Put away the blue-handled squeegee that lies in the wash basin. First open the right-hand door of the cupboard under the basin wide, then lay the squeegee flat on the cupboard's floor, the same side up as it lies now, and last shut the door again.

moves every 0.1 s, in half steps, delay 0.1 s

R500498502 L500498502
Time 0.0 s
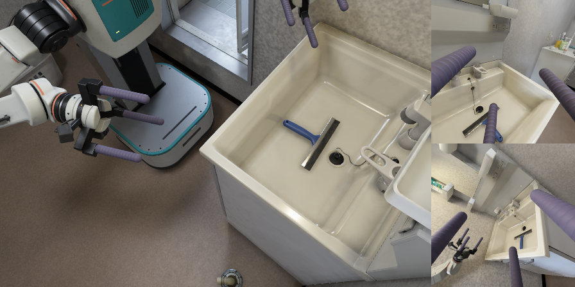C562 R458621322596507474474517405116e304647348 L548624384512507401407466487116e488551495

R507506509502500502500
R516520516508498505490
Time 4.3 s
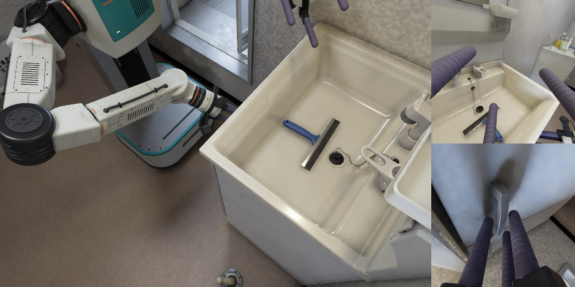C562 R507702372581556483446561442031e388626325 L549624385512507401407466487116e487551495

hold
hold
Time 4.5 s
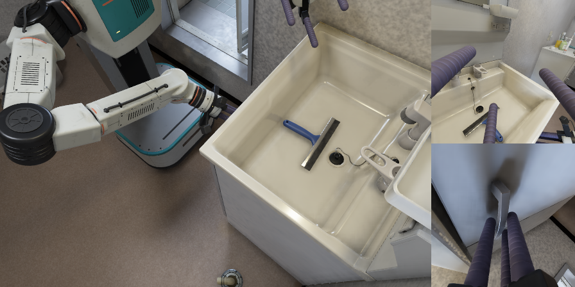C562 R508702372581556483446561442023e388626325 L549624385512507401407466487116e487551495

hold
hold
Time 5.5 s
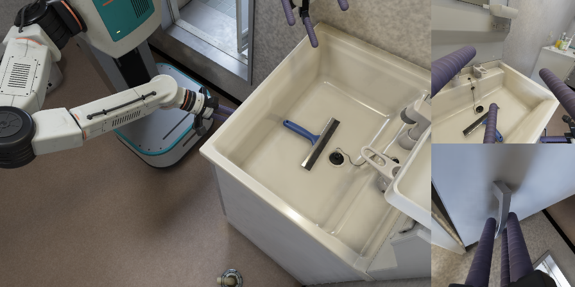C562 R499702377582557500459560432022e378625323 L549624385512507401407466487116e487551495

R440496514500468498500
R441496510500468498500
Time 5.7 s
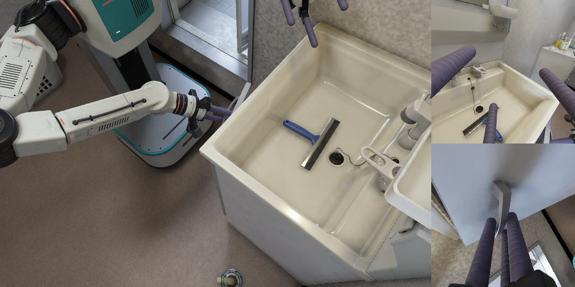C562 R491702379581557515471561426022e365623323 L549624385512507401407466487116e487551495

R441498506500470498500
R441498502500470500500
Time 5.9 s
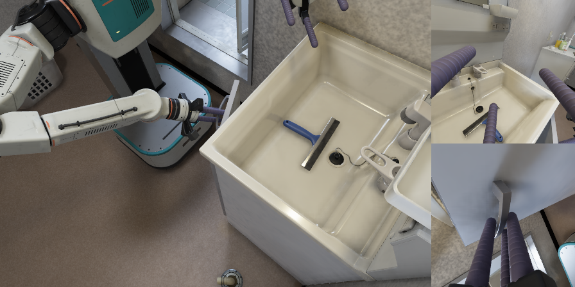C562 R486702380579557523479561423022e362621323 L549624385512507401407466487116e487551495

R442498498500470500500
R446498496500472500500
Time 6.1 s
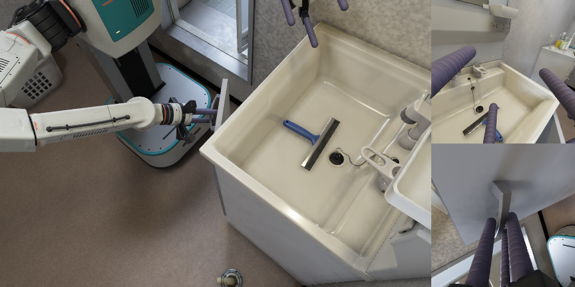C562 R480702380575557534490561421022e357615325 L549624385512507401407466487116e487551495

R447498492500472498500
R445498488500470498500
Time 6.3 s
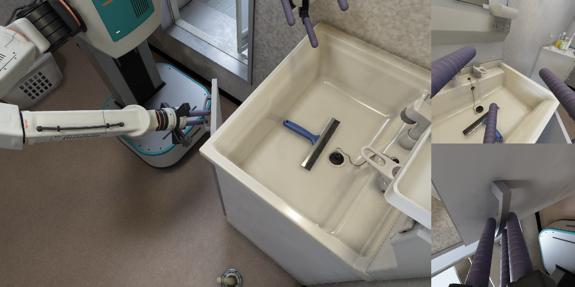C562 R474702380570556543500561421022e355608326 L549624385512507401407466487116e487551495

R445498484500470500500
R446498480500470500500
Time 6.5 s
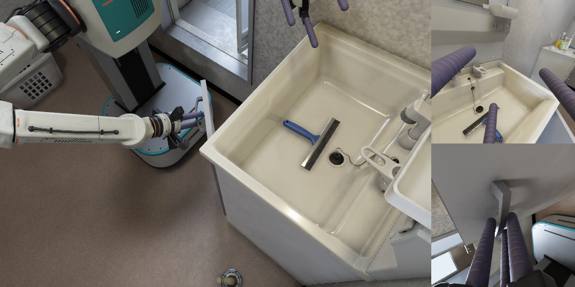C562 R468702378564556552510561422022e355603328 L549624385512507401407466487116e487551495

R446498476500468500500
R447498472500468500500
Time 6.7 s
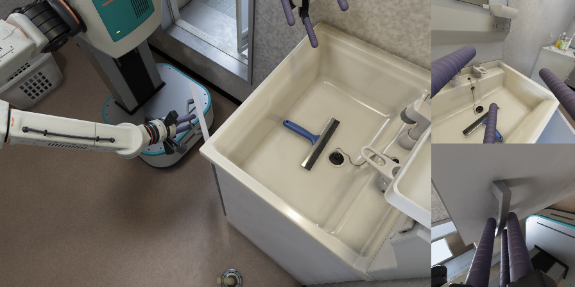C562 R460702375554556562524561424022e355597330 L549624385512507401407466487116e487551495

R451498469500468500500
R453498465500470500500
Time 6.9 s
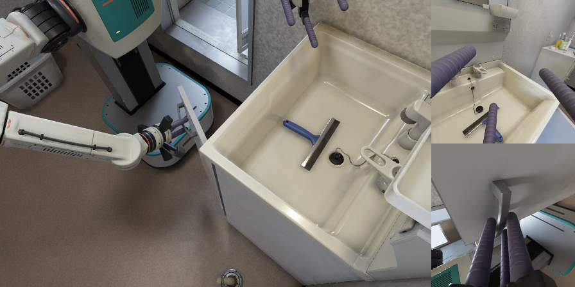C562 R455702373547556568531561427022e356597331 L549624385512507401407466487116e487551495

R456498461498470500500
R460498460500470500500
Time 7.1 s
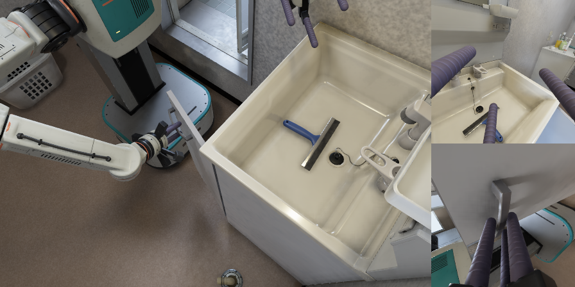C562 R450702369538556574541561432022e357596331 L549624385512507401407466487116e487551495

R462498456500468500500
R465498454500468500500
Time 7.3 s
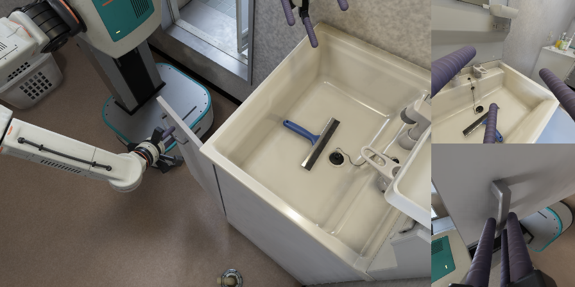C562 R445702364527556578550561438022e360596330 L549624385512507401407466487116e487551495

R471498455500470500500
R475498453500472500500
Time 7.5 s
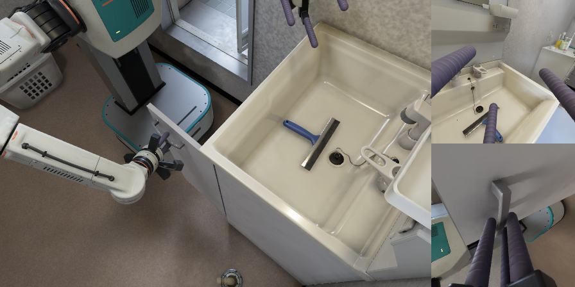C562 R441702359516556581558561446022e364596330 L549624385512507401407466486116e487551495

R482498460500476500500
R489498471498484500500
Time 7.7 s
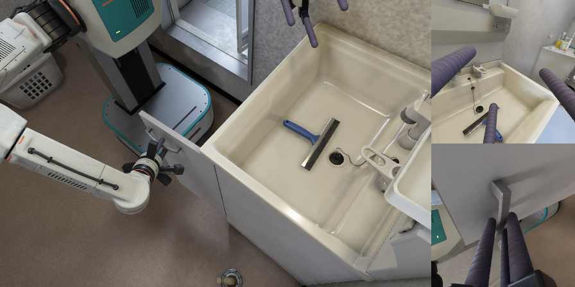C562 R438702354506556583564561453022e368597329 L549624385512507401407466486116e487551495

R496498483498494500500
R501498494500500500500
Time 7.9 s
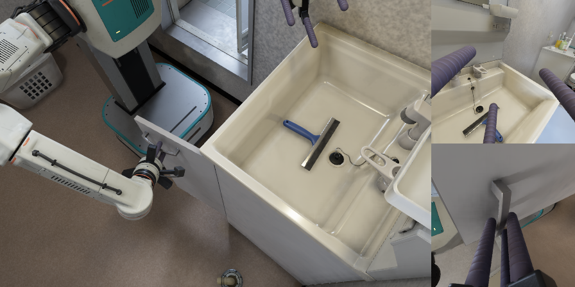C562 R437702351502557582567561457022e371598329 L549624385512507401407466486116e487551495

hold
hold
R502500498500502500520 L500510496506502499500
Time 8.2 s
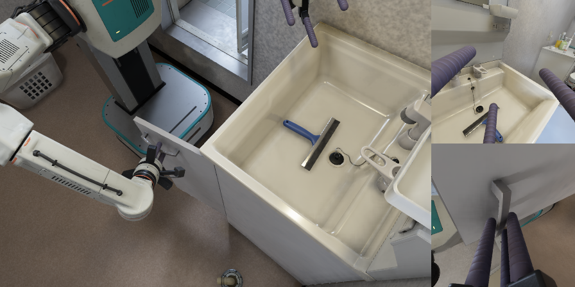C562 R437702351501557582567561457022e372598329 L548624385512507401407466487116e487551495

R500500496 L499524490512504497496
L500542482520508498500e497506453
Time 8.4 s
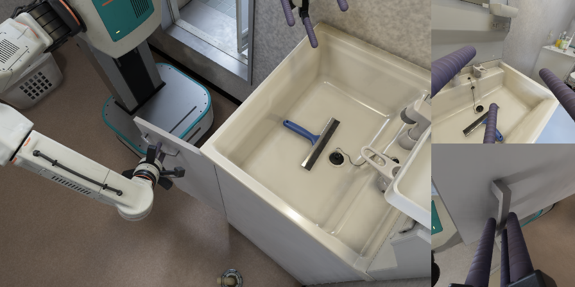C562 R437702351501557582567561457022e372598329 L549625384511509401407466486116e487551494

R500500496 L503554476528510497490e492510439
R499494490 L503560476533510495500e491514433
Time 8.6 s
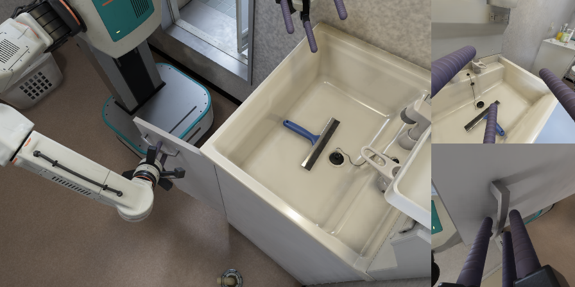C562 R437702350501557582567561457043e372598329 L549629382508516402406468487114e487551489

R498484484500502500500 L502562478533510495492e491516431
R499478476500506500500 L502560478533512493500e491520429
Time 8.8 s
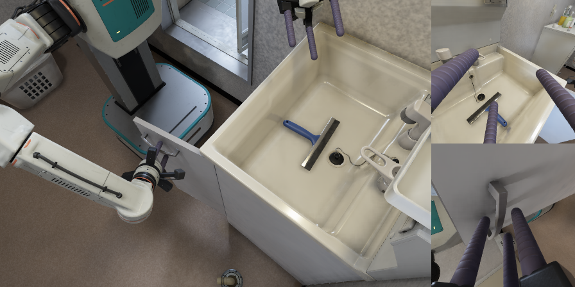C562 R437702349502556583566561457042e372599329 L549636379505528404405471487106e486553483

R499478472500510500500 L502560480535512494493e490524427
R499482474500520500500e464504498 L502560482535510496500e487528428
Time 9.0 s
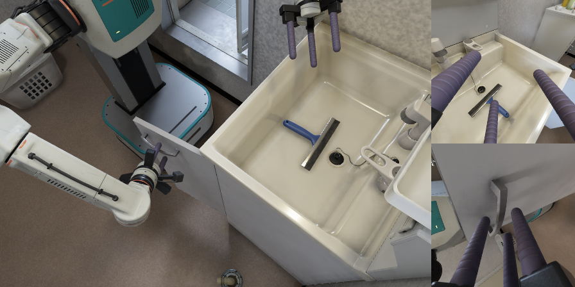C562 R437700346504556582565561455042e370598329 L550643376501540408404475488098e484554475

R498486478500530500500 L502558482535510496494e489532428
R494488479500534500500 L500556484533512493500e489536428
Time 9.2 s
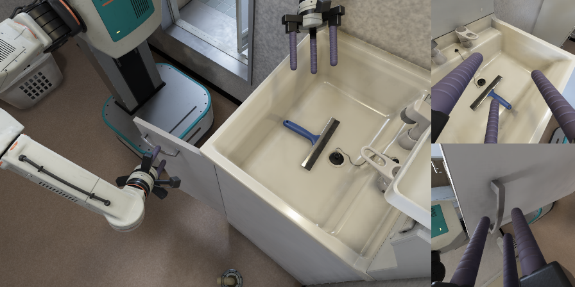C562 R437698343509556582562561451042e366598329 L550650374498552414403478489091e483557468

R490488479500532498500 L501556488533512493496
R488490481500528500500 L501558490535510494500e496540443
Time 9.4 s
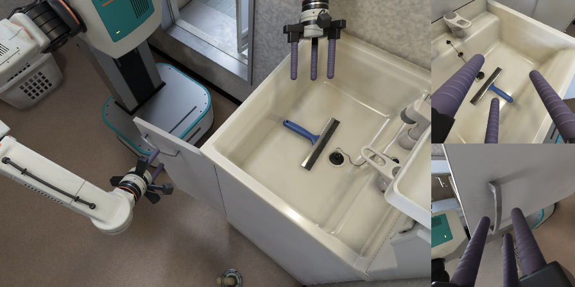C562 R436697341520556580555561443042e359598330 L550657372495562422402482491085e481561460

R488492481500524500500 L501556490535510494500e501538452
R490494485500518500500 L501554490533510493500e505540454
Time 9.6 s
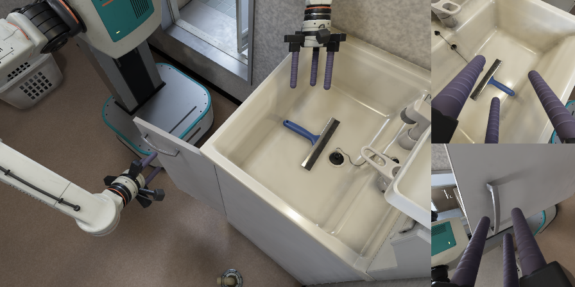C562 R435696338529556577548561437042e353597331 L550663370494572431401485494081e481565454

R491494489500512500500 L501552492533510493500e507542456
R494496495500506500500 L499552494535510494500e507546456
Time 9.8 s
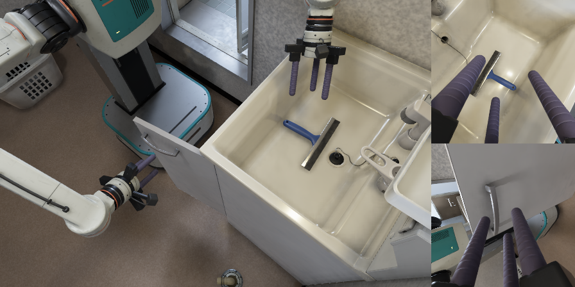C562 R434696336535556575544561434042e349597331 L550670369493581442401488496081e481568449

L498550496535510494500e508548459
L500550496533510493500e510552459
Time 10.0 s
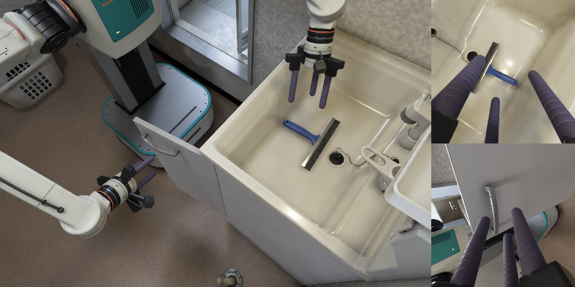C562 R433696335537556574542561433042e347597332 L550676368492588453400491499081e482573445

L502548498533510493500e512556461
L500548500533510493500e514558463
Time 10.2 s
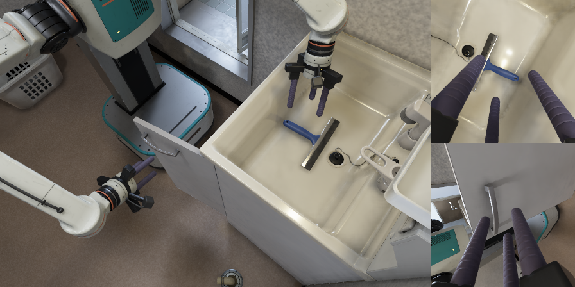C562 R433696335537556574542561433042e347597332 L550681367493594465400493502081e483578441

L498546500533510493500e516562465
L498544502533510493500e518564468
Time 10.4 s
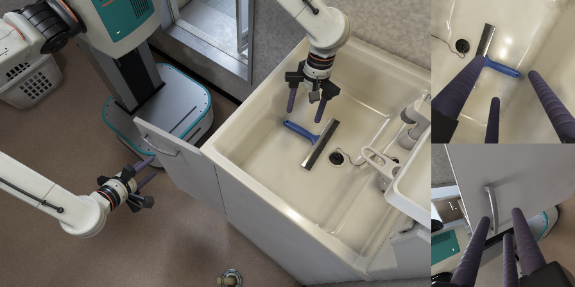C562 R433696335537556574542561433042e347597332 L551687367494597478400495505081e484584437

L500542504531510493500e519564472
L502538504521506496500e522554482
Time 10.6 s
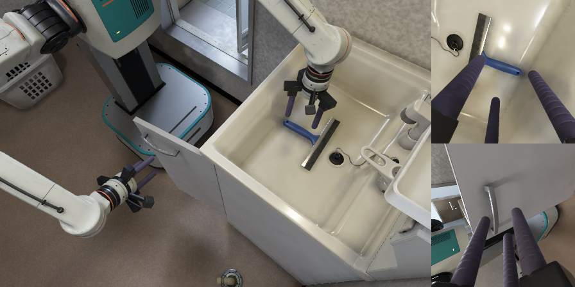C562 R433696335537556574542561433042e347597332 L550692367495599491400496508081e486590434

L500534502512504497500e523542492
L500518502
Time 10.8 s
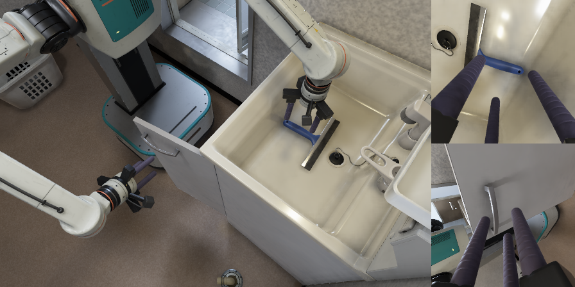C562 R433696335537556574542561433042e347597332 L550697367497600500401497511081e488596432

L500504504
hold
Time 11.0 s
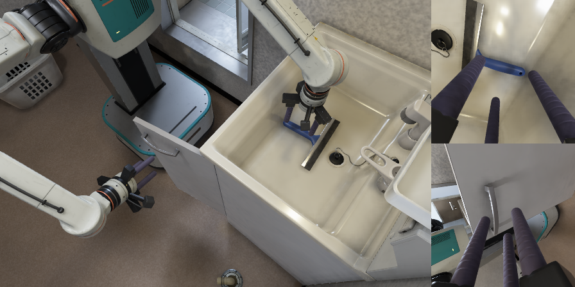C562 R433696335537556574542561433042e347597332 L551700367497600503401497511081e489598432

hold
hold
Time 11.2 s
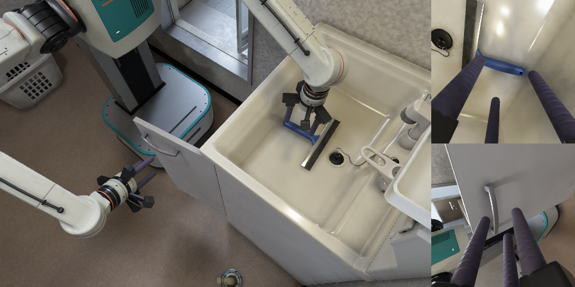C562 R433696335537556574542561433042e347597332 L551699367498600503401497512081e489598432

hold
R500496504
L498496504
hold
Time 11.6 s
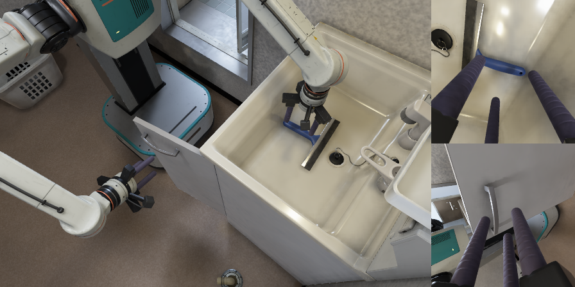C562 R433696335537556574542561433042e347597332 L551699367498600503401497512081e489598432

hold
hold
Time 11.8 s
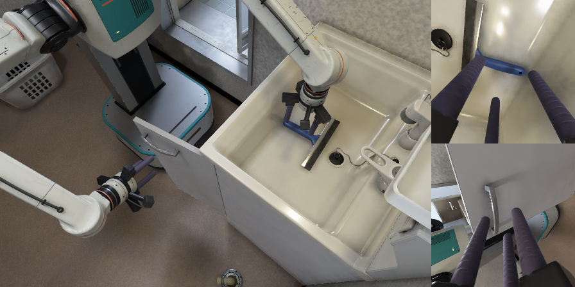C562 R433695335537556574542561433042e347597332 L550699367498600503401497512081e489597432

L500512502500500500496
L500528500500498500489
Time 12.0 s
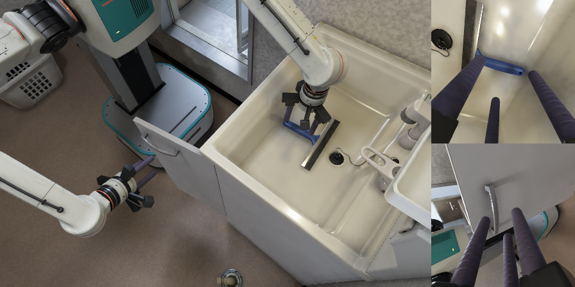C562 R433695335537556574542561433042e347597332 L550699367498600503401497512081e489597432

L500546500e520534498
L500556502500500498497e523538496
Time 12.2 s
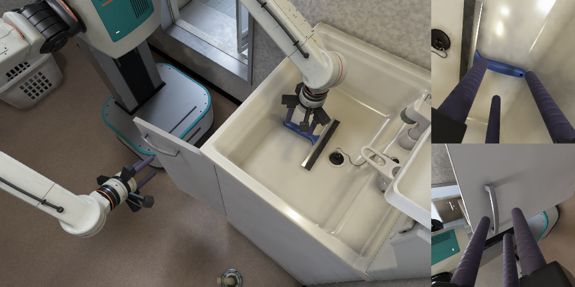C562 R433695335537556574542561433042e347597332 L550702367498600503401497511070e489599431

L500554502
L498544502
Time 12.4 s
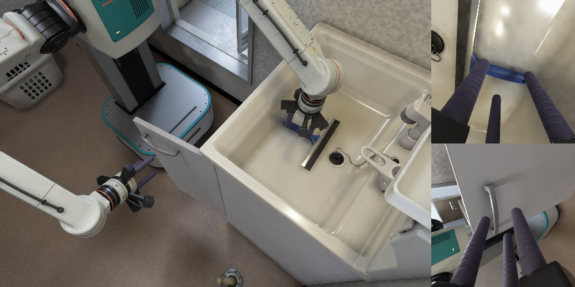C562 R433696335537556574542561433042e347597332 L550709367498600503401497511067e492603431

L498530504
L500518504
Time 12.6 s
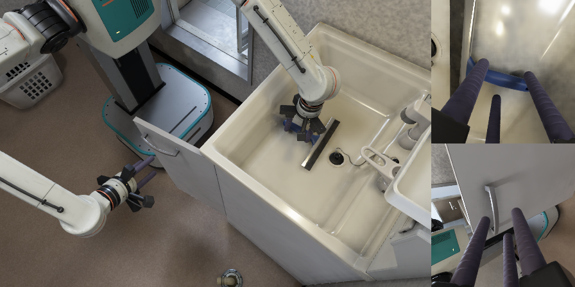C562 R433695335537556574542561433042e347597332 L550714367498600503401498511067e492606430

L500506502
hold
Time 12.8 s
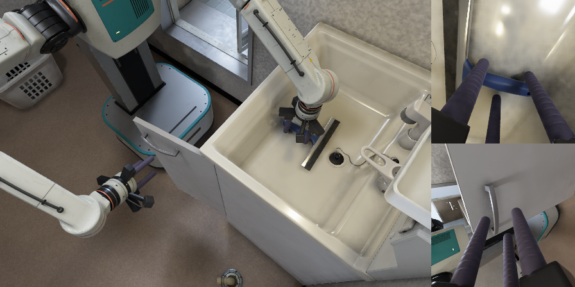C562 R433695335537556574542561433042e347597332 L550717367498600503401498511067e493607430

L500498504500500500460
L500498504500500500460
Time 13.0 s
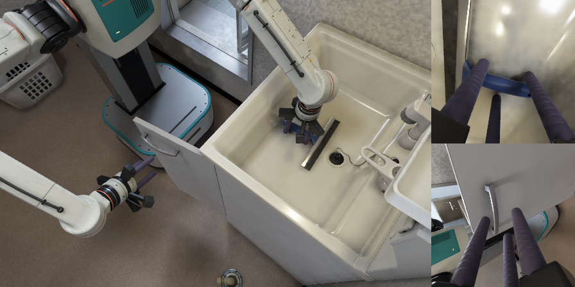C562 R433695335537556574542561433042e347597332 L550717367498600503401498511067e493607430

L500500502500500500460
L500500502498500500460
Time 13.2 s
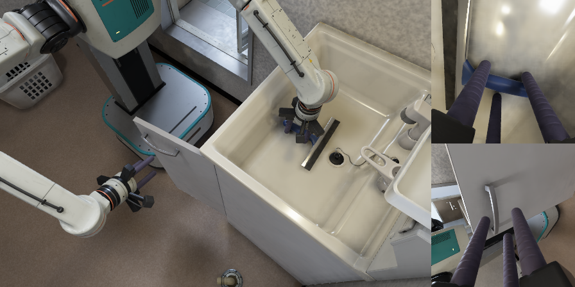C562 R433695335537556574542561433042e347597332 L550717367498600503401498511048e493607430

L500500504498500500490
L500500504500500500490
